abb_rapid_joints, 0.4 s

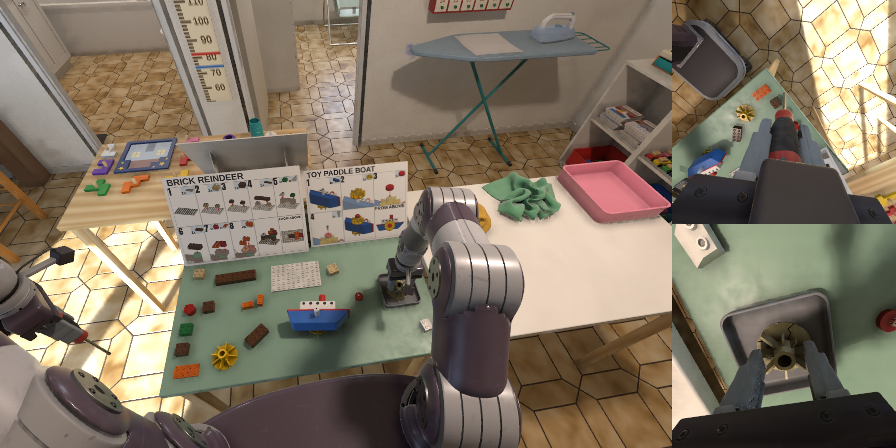R joints 16 50 44 66 1 19 -11, 447 -298 38, 0 0 -100, 10 100 0, 46. L joints 43 10 24 100 2 46 84, 330 436 333, 2 -2 -100, 78 63 0, 30. Torso joints 769. Base. Camera 18 -14 900, 63 -12 -77, -19 -98 0
T_ROB_R: MoveAbsJ [16.0,50.4,44.3,66.0,0.5,19.1,-11.0], vmax, fine, tool0;
T_ROB_R: g_MoveTo 45.7;
T_ROB_L: MoveAbsJ [43.4,9.9,24.1,100.1,1.9,45.7,84.3], vmax, fine, tool0;
T_ROB_L: g_MoveTo 30.3;
Set_torso [768.7];
Set_base [0.0,0.0,0.0];

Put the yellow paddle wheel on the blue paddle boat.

T_ROB_R: MoveAbsJ [15.7,48.0,44.7,67.6,0.5,19.4,-10.6], vmax, fine, tool0;
T_ROB_L: g_MoveTo 20.7;
Set_base [-0.1,0.0,0.0];
